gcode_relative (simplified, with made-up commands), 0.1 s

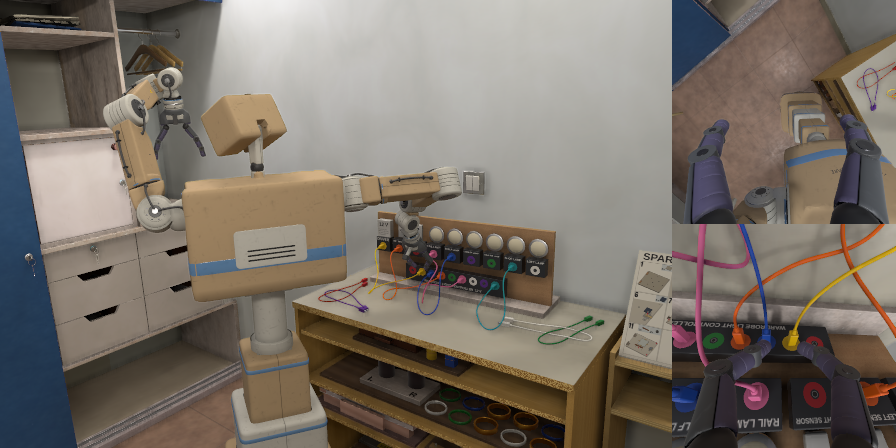R 271 -623 112, 35 -37 -86, 79 62 5, 30, tips 0 -23 147, 0 23 147. L 332 197 588, 15 -1 -99, 0 -100 0, 126, tips 0 75 146, 0 -74 147. Base. Camera -1449 217 741, 93 -28 -23, -30 -95 -5

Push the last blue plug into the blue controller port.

T1 G91 G1 X2.9 Y4.3 Z14.2 A-0.4 B0.6 C6.8 S25.5
T1 M100 (thumb) 0.0 1.0 -0.5
T2 G91 G1 X0.7 Y0.4 Z-0.2
